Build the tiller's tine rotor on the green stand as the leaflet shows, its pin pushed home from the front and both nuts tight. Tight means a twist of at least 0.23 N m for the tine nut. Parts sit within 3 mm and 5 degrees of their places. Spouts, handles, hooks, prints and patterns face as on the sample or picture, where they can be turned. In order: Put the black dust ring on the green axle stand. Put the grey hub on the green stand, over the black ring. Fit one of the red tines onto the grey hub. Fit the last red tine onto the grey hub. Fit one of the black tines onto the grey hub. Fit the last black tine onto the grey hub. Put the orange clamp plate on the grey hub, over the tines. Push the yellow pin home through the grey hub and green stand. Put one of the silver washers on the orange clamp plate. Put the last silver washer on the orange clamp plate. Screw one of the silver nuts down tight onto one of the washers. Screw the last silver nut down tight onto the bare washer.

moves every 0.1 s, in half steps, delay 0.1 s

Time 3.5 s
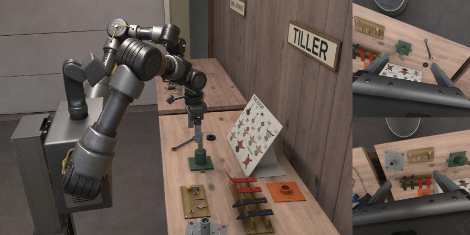C524 R513649545500600500485500599110e472560490 L500643648500600500485500599110e437572652

hold
R500496500 L500496500
R500488500e500488500 L500488500e500488500
R500476500e500476500 L500476498e500476500
R500464498e500462500 L500464498e500464502
R498454498e500456500 L500454498e500456500
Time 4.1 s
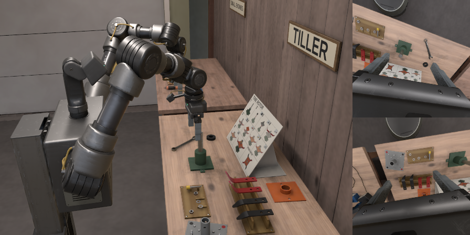C524 R513646545500600500485500599110e472556490 L500640648500600500485500599110e437567652

R498446498e498452498 L500446500e499450496
R500446500e498454498 L500446500e499450494
R500452500e498454500 L500452500e500454498
R500454500e498454500 L498454500e500454500
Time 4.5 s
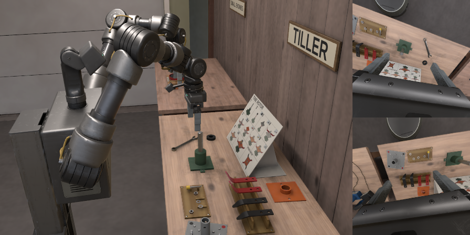C524 R513635545500600500485500599110e471546490 L500629648500600500485500599110e437557651

R500454500e500454500 L500454500e500454500
R500452500e500454500 L500452500e500454498
R500458500e502456500 L500456498e500456500
R500456498e500456500 L500456498e500456500
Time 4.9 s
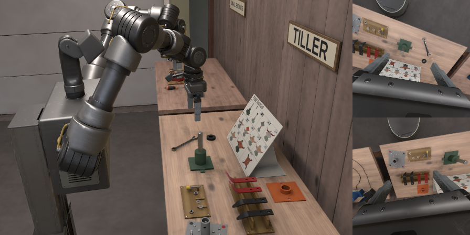C524 R513627545500600500485500599110e471539490 L500621648500600500485500599110e437550651

R500456498e500456500 L500456500e500456500
R500454500e500456500 L500456500e500456500
R500456500e500456500 L498456500e500456502
R500460500e502456500 L500458500e500458502
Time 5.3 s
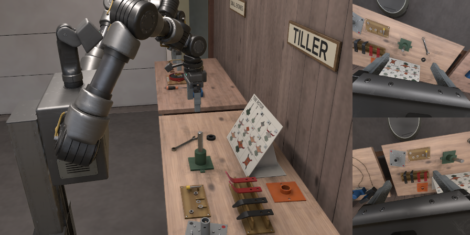C524 R513617545500600500485500599110e471528490 L500611648500600500485500599110e437539651

R500456500e500456500 L500456500e500456500
R500458500e500456500 L500456500e500456500
R500456498e500456500 L500456498e500456500
R500460498e502458500 L500460498e500458502
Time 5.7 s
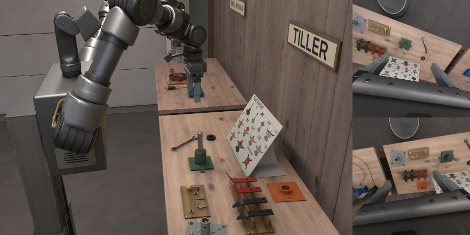C524 R513608545500600500485500599110e471519490 L500602648500600500485500599110e437530651

R500464500e504458501 L500466500e501462506
R500476500e504468501 L500476500e500472508
L500488500e501486504
hold
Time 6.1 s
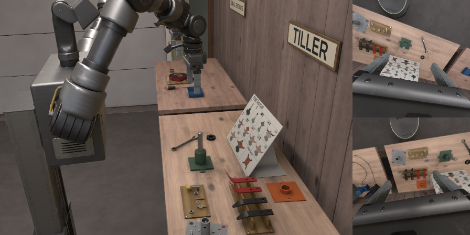C524 R513602544500600500485500599110e472513490 L500596648500600500485500599110e437525652

hold
hold
hold
hold
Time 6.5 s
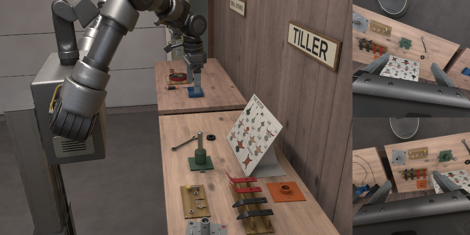C524 R513602545500600500485500599110e472512490 L500596648500600500485500599110e437524652

B500500504
B500500511
B500500521
L496500503 B500500530
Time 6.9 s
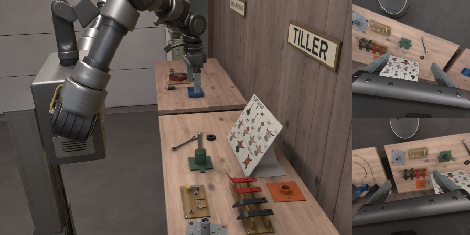C524 R513602546500600500484500599110e472512491 L498596649500600500484500599110e435524652

R496498503 B500500539
B500500548
R496498503 L496500503 B500500555
B500500562
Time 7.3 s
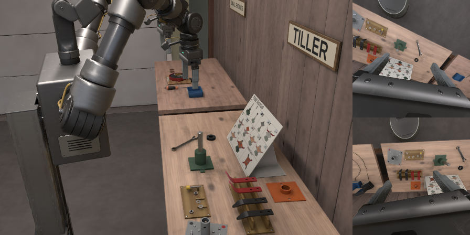C524 R510602557500600500474500596110e476512498 L485596659500600500474500596110e422524655

B500500567
R498500500 B500500573
L498498500 B500500577
B500500581
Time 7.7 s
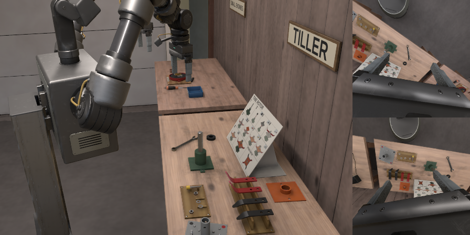C524 R502602578500600500456500590110e479512513 L458596672500600500456500590110e397525657

R498498500 B500500585
B500500588
L498498498 B500500589
B500500587
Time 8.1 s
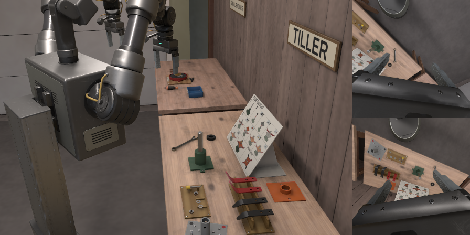C524 R486602601500600500436500577110e480512532 L421596682500600500436500577110e365525653

B500500587
B500500583
B500500581
L502500498 B500500577
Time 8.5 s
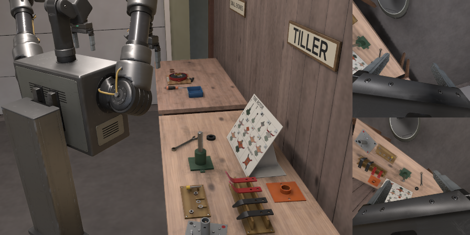C524 R465602619500600500419500559110e475512552 L382596683500600500419500559110e335525640

L502500498 B500500572
B500500566
B500500560
R504500499 L504498499 B500500552
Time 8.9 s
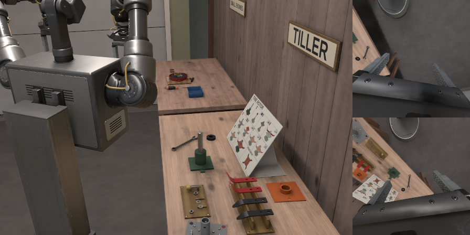C524 R444602631500600500409500541110e468512567 L349596675500600500409500541110e312525624

B500500544
B500500536
R504500499 B500500528
L504500501 B500500518
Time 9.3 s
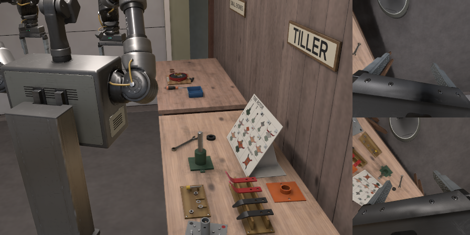C524 R429602635500600500404500528110e462512575 L330596667500600500404500528110e300525612

R504500499 B500500509
B504500502
B513500500
B525500500
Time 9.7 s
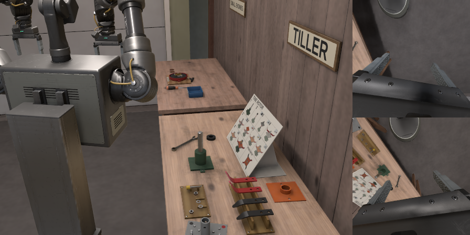C524 R426602636500600500403500525110e461512578 L325596665500600500403500525110e297525609

L504502509 B537500500
B547500499
L503506516 B556500500
B563500500
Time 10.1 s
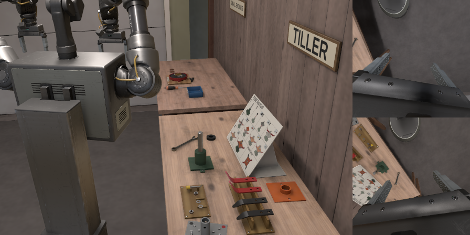C524 R429601649500600500403500525110e464512591 L329595677500600500403500525110e301524622

R502500502 B567500500
B569500500
B569500500
B567500500
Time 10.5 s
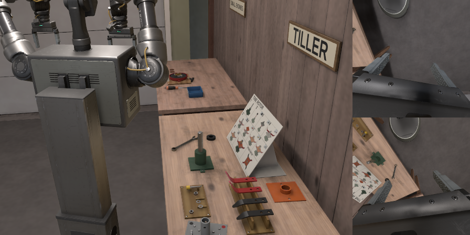C524 R436602675500600500403500525110e471512617 L336596704500600500403500525110e308524648

B562500500
B555500500
B546500500
B535500500
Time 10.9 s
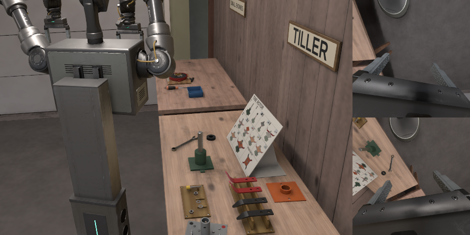C524 R443602701500600500403500525110e477512641 L342596730500600499403500525110e314524673

B523500501
B512500500
B503500496
B499500486
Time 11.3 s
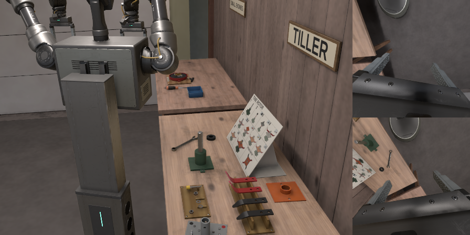C524 R445602712500600500403500525110e480512652 L345596740500600499403500525110e317524683

B499500473
R504500499 L504500501 B500500460
L509500506 B500500449
B500500439
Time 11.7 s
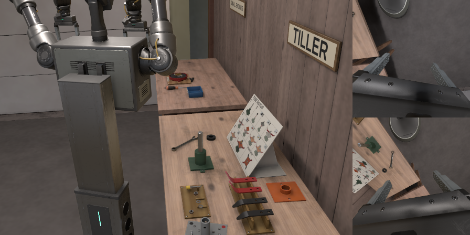C524 R451601708500600500405500531110e483512648 L353596743500600500405500531110e322524689

R506500501 L507500503 B500500430
R503498495 L504498497 B500500425
B500500421
B500500418
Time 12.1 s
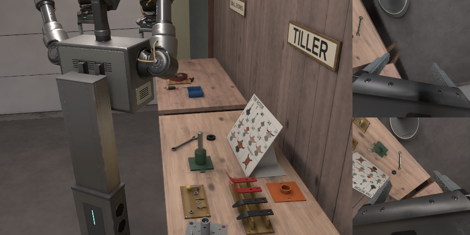C524 R473602701500600500412500548110e491512635 L383596754500600500412500548110e341524706

B500500417
B500500419
B500500421
B500500427
